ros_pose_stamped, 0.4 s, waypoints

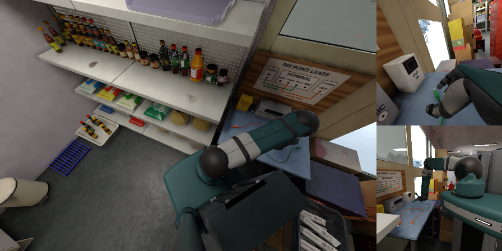R 33 -692 50, 50 -67 -54, -80 -60 0, 28, tips 15 17 124, 15 76 125, 6 43 74. Base. Camera 0 142 867, 46 -23 -86, -45 -89 0
pose: {position: {x: 0.0335, y: -0.6916, z: 0.0497}, orientation: {x: 0.785, y: -0.394, z: 0.427, w: 0.214}}
gripper: {position: 0.0278}
thumb: {thumb_x: 0.0152, thumb_y: 0.0171, thumb_z: 0.1245}
index: {index_x: 0.0150, index_y: 0.0762, index_z: 0.1254}
middle: {middle_x: 0.0062, middle_y: 0.0435, middle_z: 0.0744}
base: {forward: 0.0000, left: 0.0000, turn_left: 0.000}

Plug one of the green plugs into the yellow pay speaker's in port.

pose: {position: {x: 0.0219, y: -0.7157, z: 0.0357}, orientation: {x: 0.797, y: -0.436, z: 0.394, w: 0.143}}
gripper: {position: 0.0274}
index: {index_x: 0.0146, index_y: 0.0758, index_z: 0.1254}
middle: {middle_x: 0.0062, middle_y: 0.0435, middle_z: 0.0745}
